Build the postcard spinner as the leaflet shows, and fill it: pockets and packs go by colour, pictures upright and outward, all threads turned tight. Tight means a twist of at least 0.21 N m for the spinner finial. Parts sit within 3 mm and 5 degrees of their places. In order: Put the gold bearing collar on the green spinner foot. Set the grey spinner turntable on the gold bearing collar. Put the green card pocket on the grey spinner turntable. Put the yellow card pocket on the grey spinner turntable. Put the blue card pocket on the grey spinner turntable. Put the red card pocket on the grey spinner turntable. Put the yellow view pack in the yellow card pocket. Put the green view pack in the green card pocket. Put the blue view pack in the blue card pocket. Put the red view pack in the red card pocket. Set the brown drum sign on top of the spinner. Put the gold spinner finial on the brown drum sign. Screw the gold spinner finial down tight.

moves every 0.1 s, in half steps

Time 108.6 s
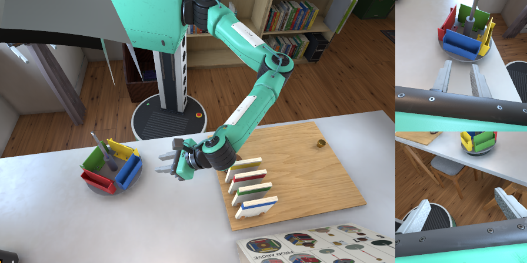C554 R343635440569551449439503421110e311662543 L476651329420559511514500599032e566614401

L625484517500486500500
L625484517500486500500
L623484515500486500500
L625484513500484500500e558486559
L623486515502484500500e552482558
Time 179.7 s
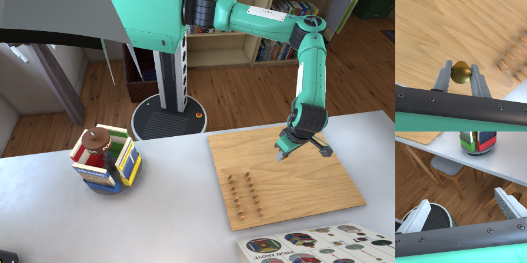C554 R343635440569551449439503421110e311662543 L577667347500600500417500445031e598601437

L383458464500474500500e462476438
L381460467500476500500e458474439
L381458471500474500500e454472439
L380456473500474500500e450472440
L380456477498474500500e446474438
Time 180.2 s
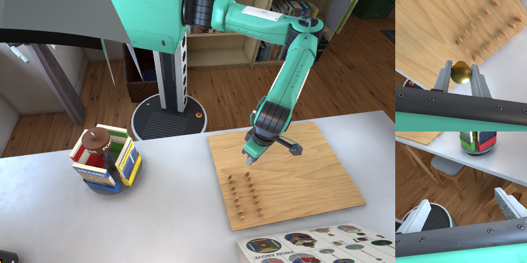C554 R343635440569551449439503421110e311662543 L545656338500600500432500427031e587594421

L378458479498474500500e442472441
L379458485500474500500e438472443
L377458487500474500500e433472444
L378458491500476500500e431474448
L378458493498476500500e427474451
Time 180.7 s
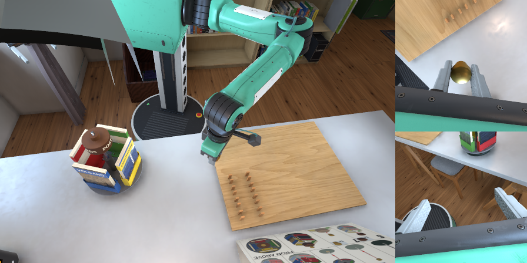C554 R343635440569551449439503421110e311662543 L513646333500600500451500413031e570586406

L381458497498474502500e426472455
L379460501500474502500
L380458505500474500500
L378458509498474500500
L379460513498476500500
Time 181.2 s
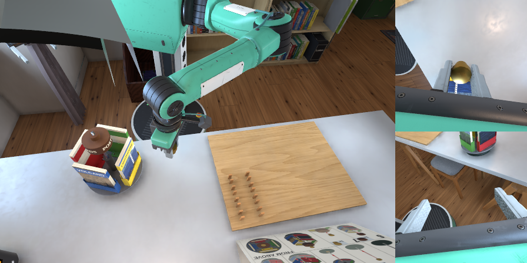C554 R343635440569551449439503421110e311662543 L480635333500600500473500404031e550579395

L379460515500476500500
L379460517500476500500e403470478
L379460519498476500500
L380460523498476500500
L382460527500476502500
